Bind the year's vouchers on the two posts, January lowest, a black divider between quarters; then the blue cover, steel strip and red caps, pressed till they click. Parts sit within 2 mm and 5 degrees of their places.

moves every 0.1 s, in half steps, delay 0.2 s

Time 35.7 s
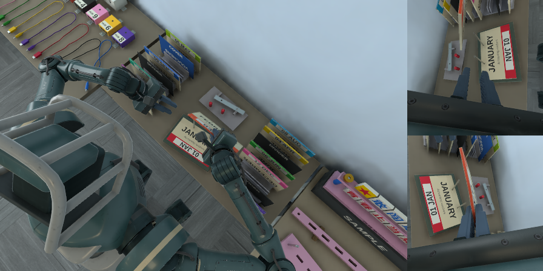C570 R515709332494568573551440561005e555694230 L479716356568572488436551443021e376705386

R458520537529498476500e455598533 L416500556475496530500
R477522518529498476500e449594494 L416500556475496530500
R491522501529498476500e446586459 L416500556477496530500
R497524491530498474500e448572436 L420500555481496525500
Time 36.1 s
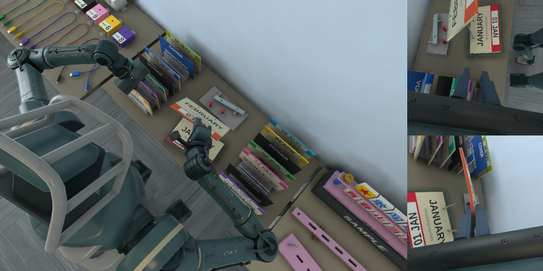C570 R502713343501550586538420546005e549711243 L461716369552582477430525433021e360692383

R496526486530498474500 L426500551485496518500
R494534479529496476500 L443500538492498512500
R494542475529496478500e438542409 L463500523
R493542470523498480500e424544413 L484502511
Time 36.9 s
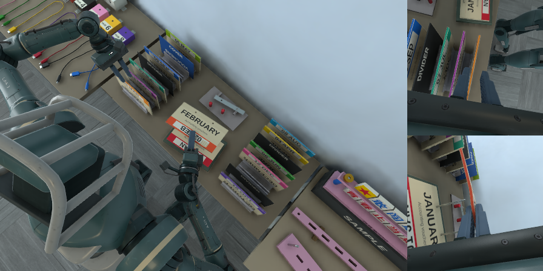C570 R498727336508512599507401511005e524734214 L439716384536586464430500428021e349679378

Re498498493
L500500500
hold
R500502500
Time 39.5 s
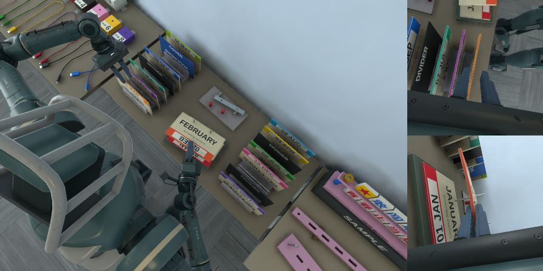C570 R497739331507510599506401510005e511737203 L439718384536586465430500428021e349679378

R501526498e476506496 L500568500
Re488504498 L500552500
R500504500 L500532500
L500514500
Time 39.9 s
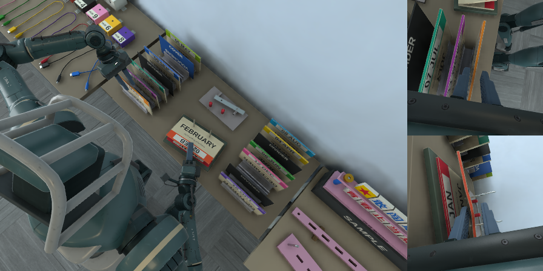C570 R497747331507510599506401510028e502740202 L439732384536586464430500428021e348681377

L500506500
hold
L500500500500500500480
hold
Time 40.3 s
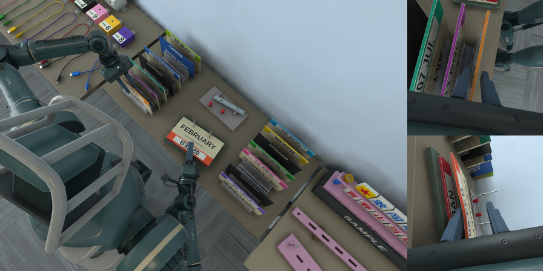C570 R497747331507510599506401510041e502740202 L439737384536586465430500428021e349682377

hold
hold
hold
hold
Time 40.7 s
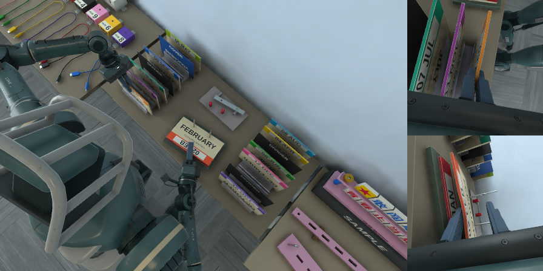C570 R497747331507510599506401510041e502740202 L439737384536586465430500428005e349682377

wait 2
R493500489500496500500
R486500478500492500500 L500496500
R475500466500488500500 L500480500
R471500461500486500479 L500460500
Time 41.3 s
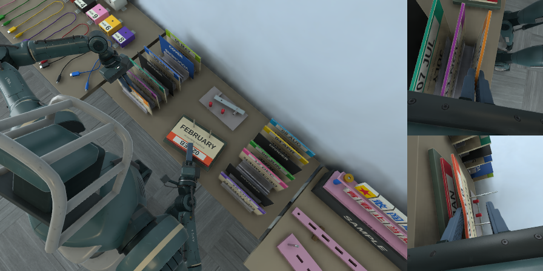C570 R496747329505510599506401510041e502740201 L439737384536586465430500428005e349682377

R479498470499490502500 L500430500
R490494486497496503500 L500406500
R499480502491500508500 L504396501
R506466513483504513500 L510396501
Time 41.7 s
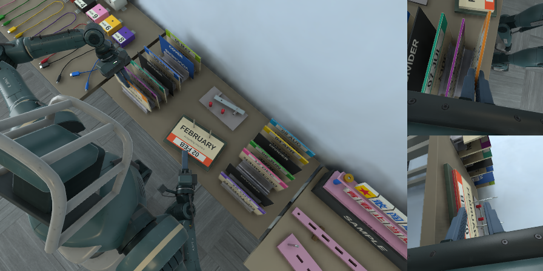C570 R491747323497511599506401511027e503735194 L439725384536586465430500428005e348680377

R513460523475506519500 L527418494501500496500
R521460532470506521500 L546444482507498492500
R526460542470504521500 L566474465515498486500
R528456547469504523500 L584492452523498480500
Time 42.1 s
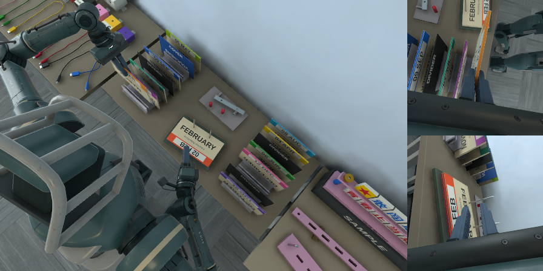C570 R493740326498525597517405525020e518732201 L443706383538586466430502428005e353683380

R533454545471506522500 L590502446527496477500
R544452538471506522500 L592502445529496476500
R564452528469504523500 L594504445530496474500
R583456515469504523500 L594506445530496472500
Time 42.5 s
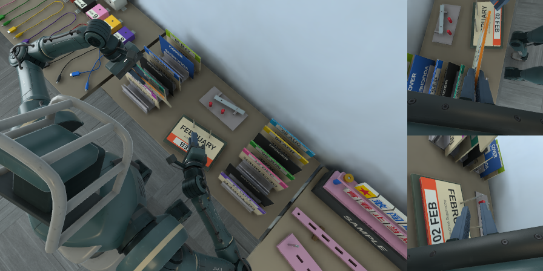C570 R500730336496545589533416544020e534728221 L460704373550585483434524429005e364690386

R595468500470506521500 L593508443530498474500
R597480486470506521500 L593510443530498474500
R596488477471506524500 L591514442530496474500
R594492472471506524500 L585516442530496474500e608554479
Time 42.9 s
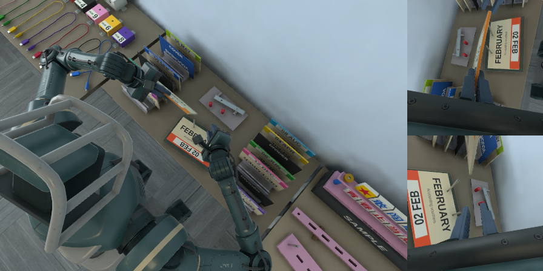C570 R518723338491564576547435560020e546715230 L481705361565576502442551436005e383699390

R594494470471506524500 L578516438530498474500e608578454
R594494470471506522500 L572518438530498474500e598596429
R594492470471506522500 L560522440529496476500e574594419
R594492470470504521500 L548524446530494474500e544582420
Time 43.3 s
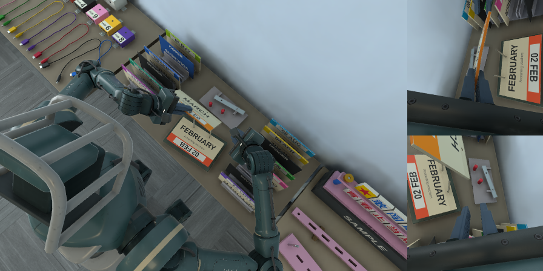C570 R539721332482577561559459570020e551706228 L499708348578559519456574449005e408711386

R594494472470504521500 L522524459532496475500e501574429
R596494473470506521500e516458541 L498526470532496475500e462570437
R594492472475506517500 L482534477530496474500e431566441
R589492473481504513500 L475542481530496474500e412558443
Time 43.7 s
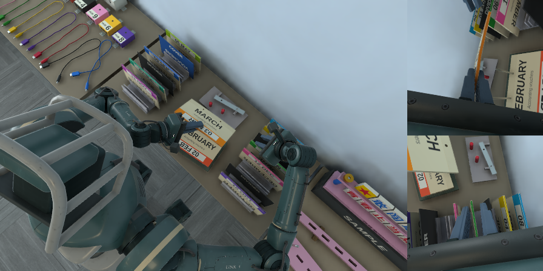C570 R560719326470585543566486574020e554699234 L507713337587538532473590467005e418730369

R566494480487504508500 L473548485529498478500e405546443
R542496487 L473548485523498482500e416530455
R522498492 L475538485515498488500
L479520489508500494500
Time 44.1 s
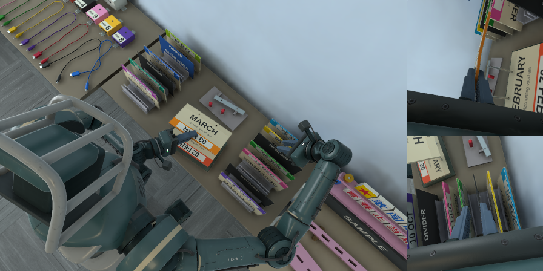C570 R576717322463587533569502573020e556691243 L502723333590516540489598486005e401742356

L487508496
R500502500500500500500 L494502500501500498500
hold
hold
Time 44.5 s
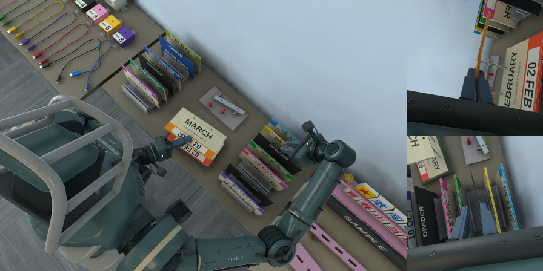C570 R578717321463587533569501573020e556690244 L498727331591510541493599491005e392744353

L502498501
R504500501 L504498499500498500500 B499502499
R508500501 L509500499 B498505498
R512498502500498500500 L511500497 B498508497
R514498503 L514500496500498500500 B497510495
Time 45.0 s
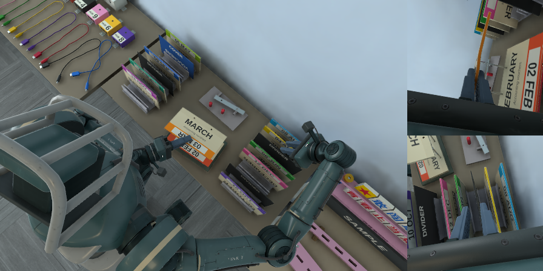C570 R578717321463587533569502573020e556690244 L498727331591510541494599491005e392744353

R518502502500498500500 L518500496 B496512494
R520500498500498500500 L519498494501498498500 B496513494
R519498500 L516500495 B496513495
R516502501498498499500 L516500495500498500500 B496511495
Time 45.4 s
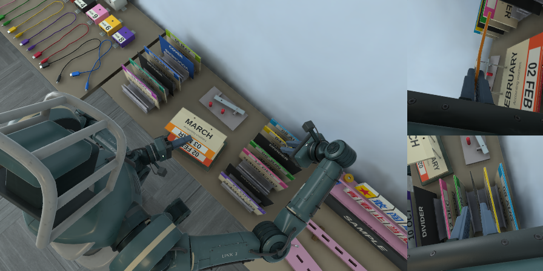C570 R578717321463587533569502573020e552689247 L498727331591510541494599490005e392745353

R515502501 L513500494 B497509495
R511500499501498498500 L508498494500498500500 B498506497
L504500499 B499503499
hold
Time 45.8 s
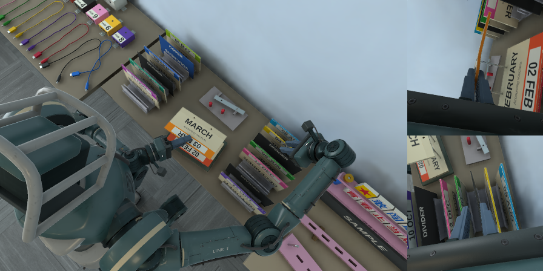C570 R578717321463587533569502572020e547687251 L498727331591509541494599491005e393746353

hold
hold
hold
L499506497
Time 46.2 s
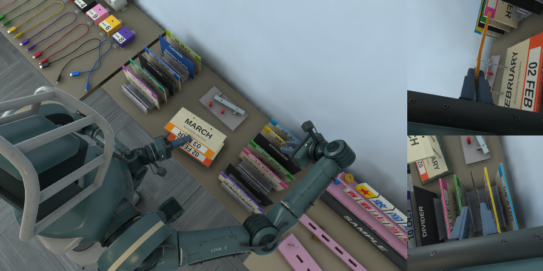C570 R578717321464587533569501573020e546687251 L498727331591509541494599491005e393747353

L499514497
L499520497
L500522500
L500524500
L500524500e485504489
